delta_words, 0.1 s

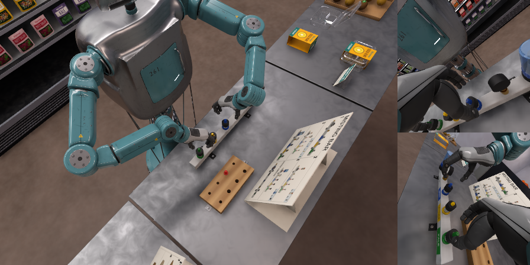R -77 926 508, 0 100 -1, 98 0 20, 44, tips 15 17 124, 21 76 125, 4 76 125. L 44 916 651, 1 100 0, 87 -1 -50, 65, tips 15 -7 124, 21 -86 125, 4 -87 125. Base. Camera 1049, -8 85 52, 100 9 0

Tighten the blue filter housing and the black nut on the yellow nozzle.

R right 6 up 5 away 6 ccw 17 close 1t500500500i500500500m500500500 L right 10 up 11 away 12 ccw 17 open 1t500500500i500500500m500499500
